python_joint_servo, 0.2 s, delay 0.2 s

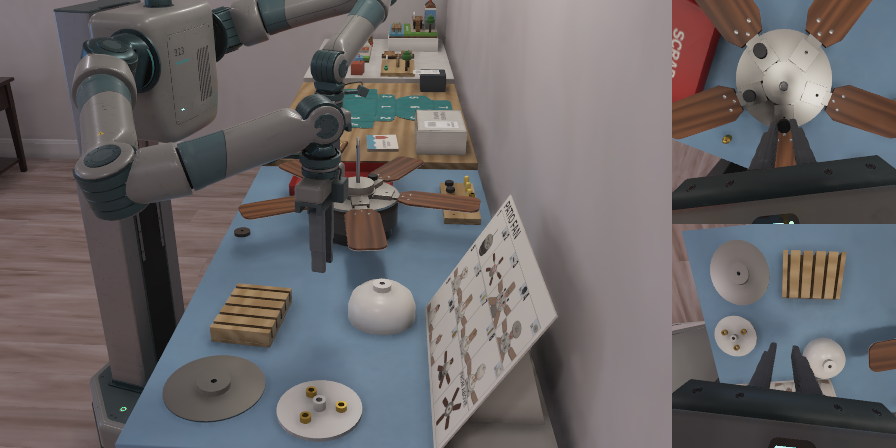R joints 68 55 -59 98 -101 104 -144, 604 -400 197, 0 0 -100, -3 100 0, 28. L joints 108 22 -117 126 -88 64 149, 446 65 176, -1 0 -100, 75 -66 0, 23. Torso joints 714. Base. Camera 994 -1384 771, -31 85 -43, 94 34 -1
right.servo_j([1.181, 0.968, -1.025, 1.717, -1.761, 1.815, -2.511])
right.gripper.move(0.028)
left.servo_j([1.884, 0.382, -2.039, 2.204, -1.528, 1.119, 2.599])
left.gripper.move(0.023)
torso.move(0.714)
base.move(0.000, 0.000, 0.000)

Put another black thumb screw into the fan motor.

left.servo_j([1.850, 0.368, -2.075, 2.195, -1.583, 1.093, 2.804])
left.gripper.move(0.000)
